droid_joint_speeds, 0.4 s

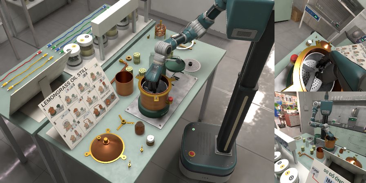R joints 26 9 -58 94 35 -62 -10, 414 176 160, -1 4 -100, 37 93 3, 10, tips 14 31 124, 23 55 125, 6 56 125, -10 43 56, -22 42 51. Torso joints 895. Base. Camera 296 1224 1250, 14 -67 -73, -98 -19 -1

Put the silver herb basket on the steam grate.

[-0.01, 0.00, -0.01, -0.03, 0.00, 0.03, -0.02, 0.87, 0.001, -0.028, 0.007, 0.003, 0.014, 0.005, 0.000, 0.023, 0.010, 0.000, 0.000, 0.000, 0.000, 0.000, 0.000, 0.000, 0.000, 0.000, 0.000]
